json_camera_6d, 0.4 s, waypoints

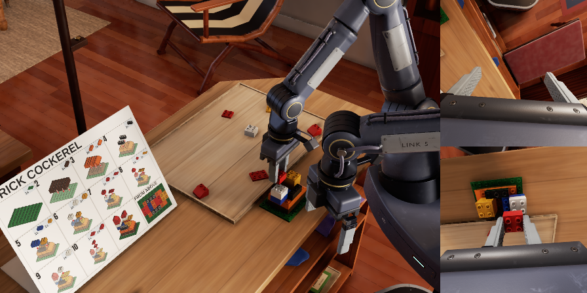R 147 69 1435, -1 77 64, -62 50 -61, 31. L 208 154 1099, -1 77 64, 38 59 -71, 110. Base. Camera 1084, 1 -77 -64
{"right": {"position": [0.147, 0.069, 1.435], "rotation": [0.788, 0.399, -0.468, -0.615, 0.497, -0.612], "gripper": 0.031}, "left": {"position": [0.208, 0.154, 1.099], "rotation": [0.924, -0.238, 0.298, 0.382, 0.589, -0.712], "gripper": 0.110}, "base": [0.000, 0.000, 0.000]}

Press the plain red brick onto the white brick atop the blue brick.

{"right": {"position": [0.153, 0.084, 1.424], "rotation": [0.793, 0.394, -0.464, -0.608, 0.501, -0.615], "gripper": 0.000}, "left": {"position": [0.208, 0.154, 1.099], "rotation": [0.924, -0.237, 0.299, 0.382, 0.590, -0.712], "gripper": 0.110}, "base": [0.000, 0.000, 0.000]}
